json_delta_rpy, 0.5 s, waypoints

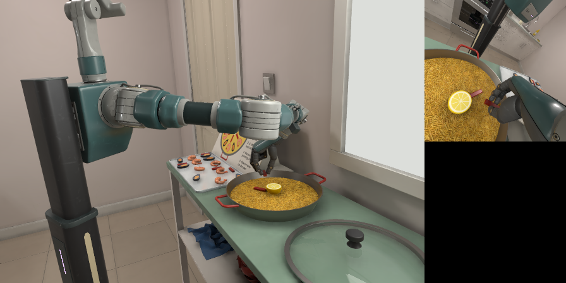R 419 -362 79, -1 1 -100, -56 83 1, 8, tips 15 35 124, 23 58 125, 6 58 125, -10 42 56, -22 41 51. Base. Camera -451 -848 475, 75 61 -27, 61 -79 -7

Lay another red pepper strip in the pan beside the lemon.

{"arm": {"position": {"x": -2.6, "y": -35.3, "z": -7.5}, "rotation": {"roll": -0.3, "pitch": 0.1, "yaw": -4.5}, "grip": 0.00, "thumb": {"thumb_x": 1.0, "thumb_y": 10.0, "thumb_z": -3.1}, "index": {"index_x": -0.9, "index_y": -5.2, "index_z": -1.8}, "middle": {"middle_x": -0.5, "middle_y": -4.5, "middle_z": -1.8}, "ring": {"ring_x": -0.1, "ring_y": 0.2, "ring_z": -0.1}, "little": {"little_x": 0.5, "little_y": -0.4, "little_z": 0.8}}, "base": {"forward": -0.1, "left": 0.1, "turn_left": 0.0}}
